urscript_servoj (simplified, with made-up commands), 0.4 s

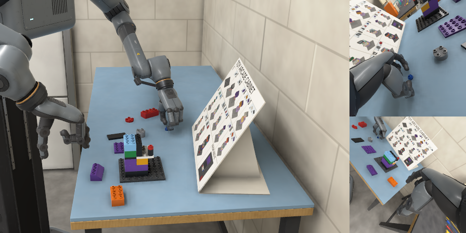R joints 6 110 -34 130 114 -21 -36, 418 -328 193, 0 0 -100, 64 76 0, 52, tips 17 0 124, 28 93 125, 6 44 75, -13 40 67. L joints -6 63 -44 114 28 -28 16, 409 241 11, 0 1 -100, -80 60 1, 17, tips 17 -23 108, 26 -69 109, 6 -44 75, -13 -40 67. Torso joints 794. Base. Camera 954 -977 617, -36 85 -39, 92 40 2
right: servoj([0.0971, 1.9224, -0.6015, 2.2637, 1.9905, -0.3692, -0.6366])
right: rq_move(116)
right: set_thumb([0.017, 0.000, 0.124])
right: set_index([0.028, 0.093, 0.125])
right: set_middle([0.006, 0.044, 0.075])
right: set_ring([-0.013, 0.040, 0.067])
left: servoj([-0.1038, 1.0991, -0.7679, 1.9944, 0.4937, -0.4869, 0.2851])
left: rq_move(211)
left: set_thumb([0.017, -0.023, 0.108])
left: set_index([0.026, -0.069, 0.109])
left: set_middle([0.006, -0.044, 0.075])
left: set_ring([-0.013, -0.040, 0.067])
set_torso([0.794])
set_base([0.000, 0.000, 0.0000])

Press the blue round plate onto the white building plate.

right: rq_move(115)
right: set_thumb([0.017, -0.001, 0.124])
right: set_middle([0.006, 0.044, 0.074])
left: servoj([-0.0989, 1.0766, -0.7789, 1.9605, 0.4869, -0.4720, 0.2739])
left: rq_move(210)
left: set_thumb([0.017, -0.023, 0.107])
left: set_index([0.026, -0.070, 0.109])
left: set_middle([0.006, -0.044, 0.074])
set_base([0.000, 0.000, -0.0001])
